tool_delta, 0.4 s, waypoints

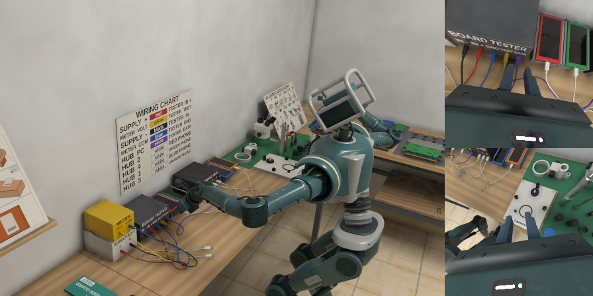R 491 828 2045, -67 74 -5, -7 1 100, 26. L -148 1003 1501, -55 75 36, 55 0 84, 22. Base. Camera 1087, 2 43 90, 100 -4 0

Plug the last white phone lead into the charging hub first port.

R500500500 L487495488470499533503 B500500500
